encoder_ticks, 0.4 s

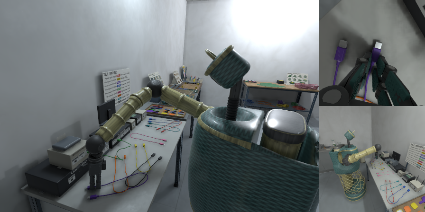R joints 112 -9 67 95 -71 -60 41, 558 350 820, 5 7 -100, 82 -57 0, 14. Torso joints 520. Base. Camera -106 699 1474, 58 -76 -31, -79 -61 2
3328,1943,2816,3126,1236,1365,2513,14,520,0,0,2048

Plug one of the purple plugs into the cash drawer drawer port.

3363,1971,2848,3155,1255,1338,2531,0,521,0,0,2048
